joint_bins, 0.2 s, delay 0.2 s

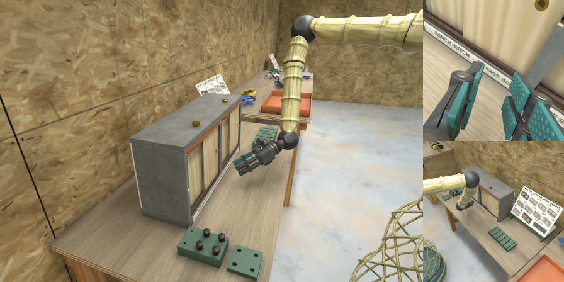R joints 98 39 24 113 -28 54 -34, 729 -236 104, 83 26 -49, 26 -96 -6, 34. Torso joints 799. Base. Camera 703 652 632, 15 -90 -42, -99 -16 -1

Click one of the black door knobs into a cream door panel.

136 102 133 128 186 122 121 76 128 128 128 128
